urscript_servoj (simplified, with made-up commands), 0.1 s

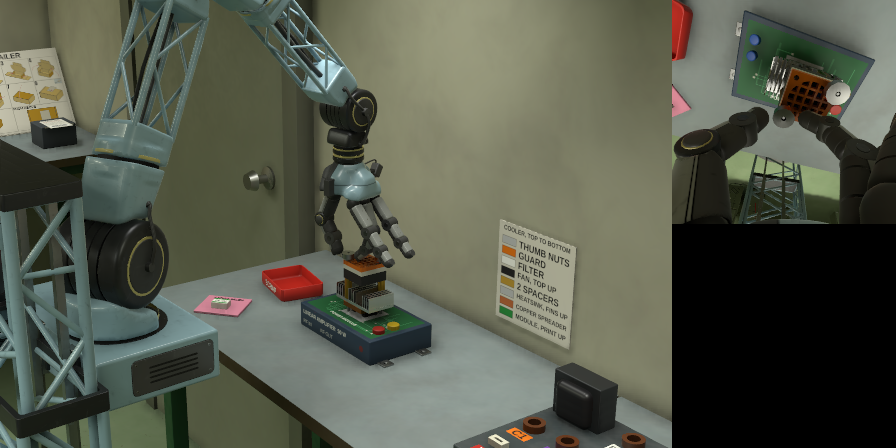R joints -25 23 -15 115 9 43 83, 622 126 185, 1 0 -100, 20 -98 0, 33, tips 0 -29 175, 30 123 159, 0 27 178, -30 122 160. Torso joints 546. Camera -611 -1433 896, 58 75 -32, 79 -61 0
servoj([-0.4412, 0.4009, -0.2663, 2.0066, 0.1561, 0.7467, 1.4495])
rq_move(200)
set_thumb([0.000, -0.029, 0.175])
set_index([0.030, 0.123, 0.159])
set_middle([0.000, 0.027, 0.178])
set_ring([-0.030, 0.122, 0.160])
set_torso([0.546])

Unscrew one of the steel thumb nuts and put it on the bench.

servoj([-0.5210, 0.4102, -0.3601, 2.0081, 0.2081, 0.7512, 1.7977])
rq_move(199)
set_thumb([0.000, -0.030, 0.175])
set_index([0.030, 0.125, 0.156])
set_ring([-0.030, 0.126, 0.156])
